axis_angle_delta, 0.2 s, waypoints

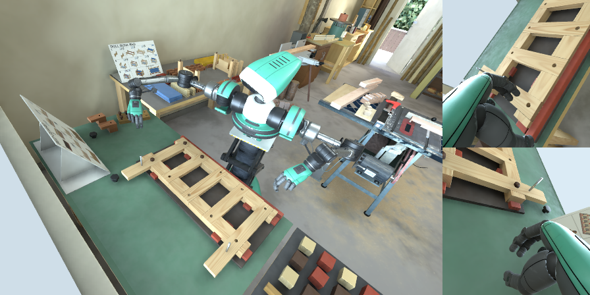R 450 -544 92, 1 0 -100, 73 68 1, 30, tips 15 24 124, 24 70 125, 6 69 125, -10 40 66, -21 39 59. L 458 294 168, 2 0 -100, -75 66 -1, 67, tips 15 -6 124, 24 -88 125, 6 -88 125, -10 -40 66, -22 -39 60. Base. Camera 1159 236 849, -71 -27 -65, -47 87 16

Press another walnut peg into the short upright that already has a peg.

right position: -7.9 -11.8 -0.3; rotation: 0.01 0.02 -1.00 9.3; gripper: 3.0; thumb: 0.0 0.0 0.0; middle: 0.0 0.0 0.0; ring: 0.0 0.1 0.0; little: -0.1 0.0 0.0
left position: 0.0 0.1 0.0; gripper: 6.7; thumb: 0.0 0.0 0.0; index: 0.0 0.0 0.0; middle: 0.0 0.0 0.0; little: 0.0 0.0 0.0
base: 0.0 0.0 0.0
